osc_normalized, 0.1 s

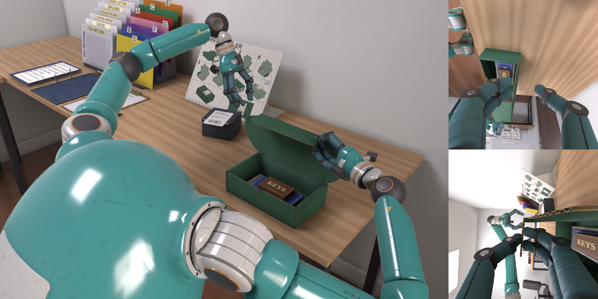R 552 -107 977, 32 95 3, 9 1 -100, 0, tips 0 -9 146, 12 7 146, -12 4 145. L 602 192 995, 4 -46 -89, 100 9 0, 36, tips 0 27 145, 12 -26 147, -12 -26 147. Base. Camera -267 -552 1487, 62 60 -51, 69 -72 0

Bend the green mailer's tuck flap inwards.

[0.010, -0.003, -0.028, -0.006, -0.206, 0.000, 1.00, 0.000, 0.000, 0.000, 0.000, 0.000, 0.000, 0.000, 0.000, 0.000, 0.000, 0.000, 0.000, 0.000, 0.000, 0.000, 0.42, 0.000, 0.000, 0.000, 0.000, 0.000, 0.000, 0.000, 0.000, 0.000, 0.000, 0.000, 0.000]
